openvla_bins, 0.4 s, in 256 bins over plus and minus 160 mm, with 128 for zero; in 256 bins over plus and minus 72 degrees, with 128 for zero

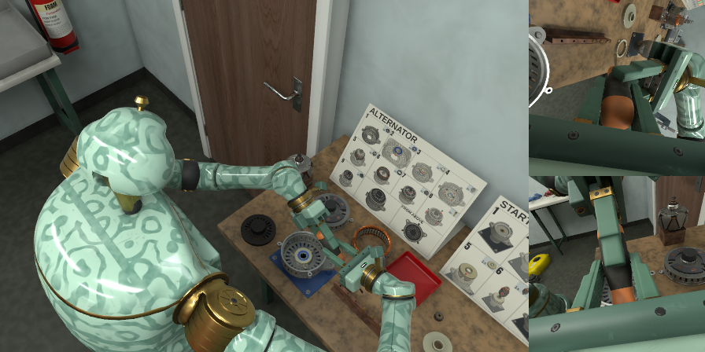R 179 188 1199, -63 -43 64, 76 -54 38, 32. L 172 178 1203, 56 83 6, 35 -16 -92, 29. Base. Camera 1283, -3 -60 -80

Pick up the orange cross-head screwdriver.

127 128 128 128 128 128 117 128 128 128 128 128 128 0 128 128 128
